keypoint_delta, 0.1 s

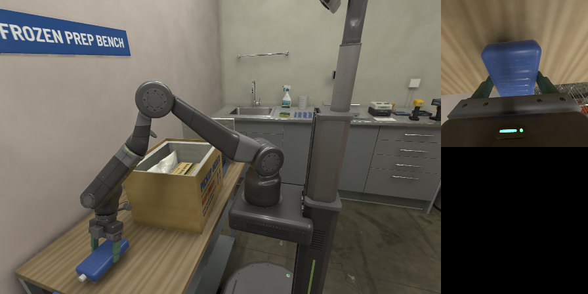R -435 596 520, -12 94 -32, 94 0 -35, 88. Base. Camera 650, -2 38 93, 100 5 0

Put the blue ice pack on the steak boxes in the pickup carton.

R510446496504500499496500502 B500500500
